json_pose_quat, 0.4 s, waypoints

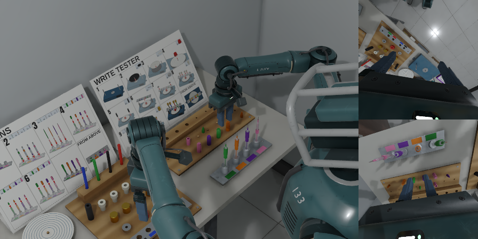R 384 -410 1004, 0 1 -100, 50 87 0, 28. L 453 110 1203, 0 0 -100, 0 100 0, 110. Base. Camera 144 819 2134, 23 -71 -67, -96 -27 -4
{"right": {"position": [0.384, -0.410, 1.004], "rotation": [0.003, -0.258, -0.966, -0.003], "gripper": 0.028}, "left": {"position": [0.453, 0.110, 1.203], "rotation": [0.000, 0.000, 1.000, 0.000], "gripper": 0.110}, "base": [0.000, 0.000, 0.000]}

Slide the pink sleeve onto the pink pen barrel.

{"right": {"position": [0.513, -0.410, 0.911], "rotation": [-0.002, -0.257, -0.966, -0.001]}}
